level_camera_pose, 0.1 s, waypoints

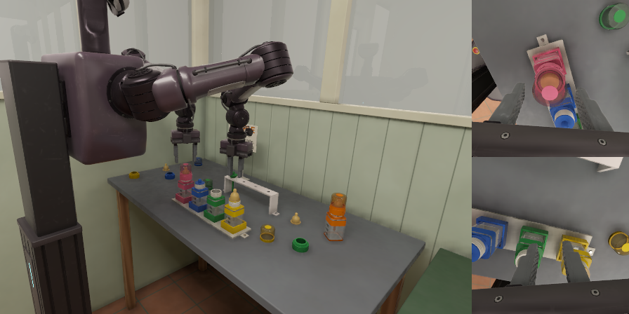R 11 341 979, 0 100 0, 88 0 -47, 30. L -195 332 1107, 0 100 1, 94 0 35, 63. Base. Camera 518, 1 27 96, 100 -4 0
R503585495500600500588500453030 L451583527500600501594500535063 B500500500

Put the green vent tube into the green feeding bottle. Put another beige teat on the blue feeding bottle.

R502590523500600500588500452030 L443580544500600500588500548050
